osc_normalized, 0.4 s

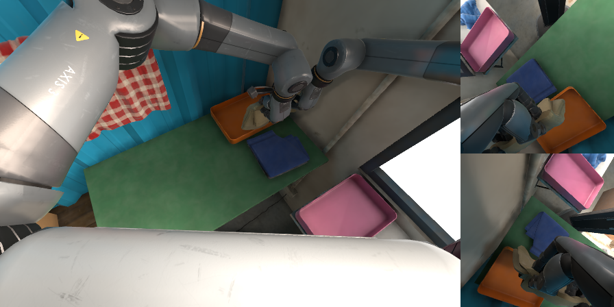R 623 -199 232, 66 43 -62, -62 -16 -77, 4, tips 15 30 125, 24 49 124, 6 51 126, -13 48 121. L 563 -94 237, 72 31 -62, 47 43 77, 4, tips 16 -30 124, 24 -49 125, 6 -50 125, -13 -49 121. Base. Head 2 62. Camera 115 2 741, 47 2 -88, 4 -100 0

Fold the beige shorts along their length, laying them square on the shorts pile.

[-0.012, -0.028, -0.082, 0.013, -0.012, 0.000, 1.00, 0.000, 0.000, 0.000, 0.000, 0.000, 0.000, 0.000, 0.000, 0.000, 0.000, 0.000, 0.000, -0.017, -0.024, -0.082, 0.000, -0.011, 0.000, 1.00, 0.000, 0.000, 0.000, 0.000, 0.000, 0.000, 0.000, 0.000, 0.000, 0.000, 0.000, 0.000, 0.000, 0.000, 0.000, 0.000, 0.000]
